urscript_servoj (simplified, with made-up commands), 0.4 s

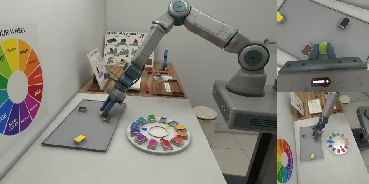R joints 20 61 38 100 58 -11 79, 689 137 35, 51 32 -80, 54 -84 1, 24. Torso joints 536. Base. Camera 421 924 463, 13 -92 -37, -99 -16 4
servoj([0.3501, 1.0592, 0.6605, 1.7449, 1.0121, -0.1968, 1.3748])
rq_move(198)
set_torso([0.536])
set_base([0.000, 0.000, 0.0000])

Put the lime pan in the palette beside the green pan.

servoj([0.3984, 0.9205, 0.6622, 1.8829, 1.0096, -0.0916, 1.3224])
rq_move(210)
set_base([0.000, 0.000, -0.0002])
